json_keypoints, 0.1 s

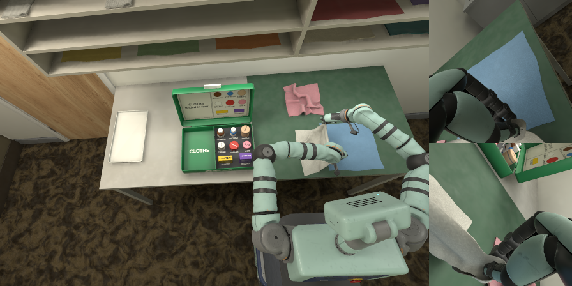R 648 -156 116, 26 -3 -96, 24 97 4, 0, tips 13 29 103, 17 38 104, 4 36 104. L 434 -157 119, -1 3 -100, -37 93 3, 0, tips 13 -26 104, 17 -37 104, 3 -36 104. Base. Camera 94 363 1209, 40 5 -92, -3 -100 -7
{"right": {"points": [616.7, -152.8, 231.5, 645.8, -166.0, 115.4, 650.5, -146.6, 116.1], "thumb": [13.2, 29.3, 103.5], "index": [17.4, 38.4, 104.1], "middle": [3.6, 36.1, 104.0]}, "left": {"points": [435.4, -160.6, 239.0, 429.9, -147.9, 119.4, 437.4, -166.5, 118.8], "thumb": [12.7, -25.7, 104.4], "index": [17.5, -37.1, 103.7], "middle": [3.3, -36.1, 104.2]}, "base": [0.0, 0.0, 0.000]}

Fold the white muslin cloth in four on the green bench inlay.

{"right": {"points": [616.7, -164.1, 218.7, 645.7, -177.5, 102.6, 650.5, -158.1, 103.3], "thumb": [16.0, 55.4, 91.4], "index": [15.4, 21.0, 93.9], "middle": [4.6, 28.5, 98.8]}, "left": {"points": [434.0, -169.5, 226.3, 430.0, -159.2, 106.4, 437.5, -177.7, 106.2], "thumb": [16.1, -55.5, 91.3], "index": [14.8, -20.1, 93.3], "middle": [4.5, -28.7, 100.0]}}
